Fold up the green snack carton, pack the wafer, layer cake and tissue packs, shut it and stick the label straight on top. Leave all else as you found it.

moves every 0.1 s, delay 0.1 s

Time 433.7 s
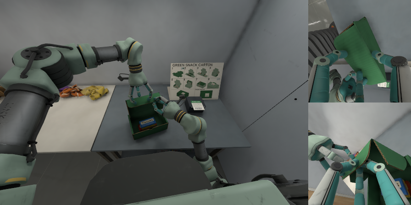C546 R502601355431509572505600493000t500490646i504504645m494503646e562641263 L481597356508598480466522591068t500542647i536479647m464479646e427533318 E492546

Rt500499500i501500500m499500500
Rt500498500i502501500m498501500
Rt500497499i502501499m498501499 L499500499
Rt500497499i503501499m497501499
Rt500488499i512506500m489506500
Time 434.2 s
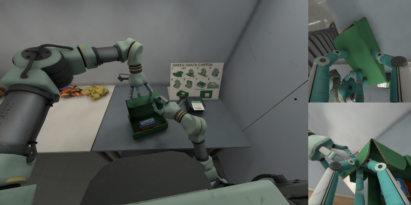C546 R502601355431509572505600493005t500487646i507505645m492505646e562641263 L481597356507598480466522591068t500542647i536479647m464479646e427533318 E492546

Rt500490501i514507501m488507501
hold
hold
hold
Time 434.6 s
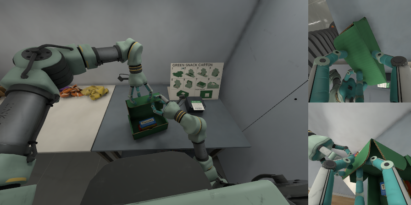C546 R502601355431509572505600493030t500476647i520512646m481511646e562641263 L481597356507598480466522591068t500542647i536479647m464479646e427533318 E492546

Li501501500
R502498498
R516497490
R533496484 Li501501500
R553496490 Lm499500501
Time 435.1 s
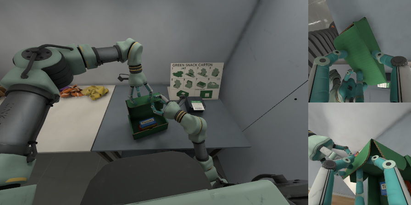C546 R504601354431509572505600493032t500476647i521513646m480512646e566641261 L481597356508598480466522591068t500542647i536479647m464479646e427533318 E492546

R567496502 Lt500497500i498502500m502502500
R576497515 L502502495501500500500t500494499i493504499m507504499
R578498522 L502506493502500501500t500486497i483509495m517510495
R570498522e550479504 L502511492t500491498i489506497m511506497
